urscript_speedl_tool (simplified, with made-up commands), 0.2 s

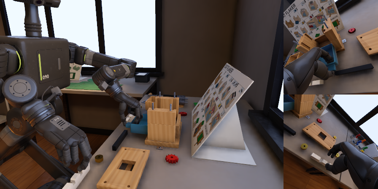R -186 307 425, 0 100 0, 98 0 -21, 27, tips 15 26 124, 24 68 125, 6 68 125, -10 40 66, -21 39 60. L -53 327 706, 0 99 -11, -100 0 2, 19, tips 6 -24 124, 22 -57 123, 6 -60 123, -10 -43 56, -22 -42 51. Base. Camera 377, -1 28 96, 100 2 0

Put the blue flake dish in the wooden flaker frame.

right: speedl(in_tool([0.000, 0.000, 0.000, 0.00, 0.00, 0.00]), a=5)
right: rq_move(182)
right: set_thumb([0.000, 0.000, 0.000])
right: set_index([0.000, 0.000, 0.000])
right: set_middle([0.000, 0.000, 0.000])
right: set_ring([0.000, 0.000, 0.000])
right: set_little([0.000, 0.000, 0.000])
left: speedl(in_tool([0.013, -0.044, -0.002, -0.02, 0.01, -0.01]), a=5)
left: rq_move(243)
left: set_thumb([0.000, 0.000, 0.000])
left: set_index([0.000, 0.000, 0.000])
left: set_middle([0.000, 0.000, 0.000])
left: set_ring([0.000, 0.000, 0.000])
left: set_little([0.000, 0.000, 0.000])
set_base([0.000, 0.000, 0.00])
